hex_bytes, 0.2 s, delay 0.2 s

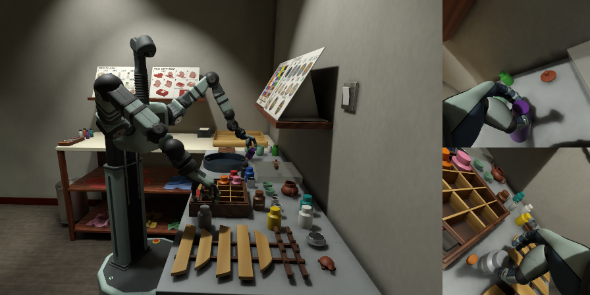R -51 383 794, 0 100 0, 100 0 -4, 48, tips 13 9 104, 20 69 106, 5 69 105, -8 34 55. L 198 407 1556, 24 96 -15, -80 12 -58, 26, tips 13 -20 104, 20 -58 105, 6 -60 105, -8 -36 47. Base. Camera 1282, 0 25 97, 100 -1 0

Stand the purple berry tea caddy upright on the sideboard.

80080080080080080065F8008008008008008008008008008008008007E47F27ED8049A3738DB3800800800800800800800800800800800800800800800
